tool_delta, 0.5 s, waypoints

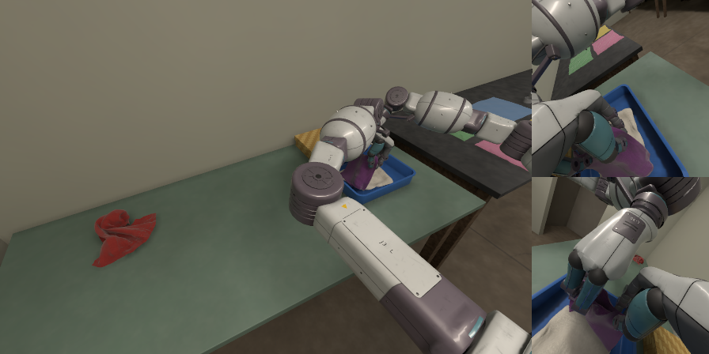R 363 646 897, -20 98 -8, -89 -21 -41, 2, tips 23 48 151, 31 70 154, 6 71 153. L 393 644 806, -19 98 -10, -88 -21 -42, 0, tips 23 -51 151, 31 -71 154, 5 -70 153. Base. Camera 773, -4 65 76, 100 5 0

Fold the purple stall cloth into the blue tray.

R499456523491501500498t501518493i499485494m500495498 L499457522490499500500t500486494i499513495m500504498 B500500500
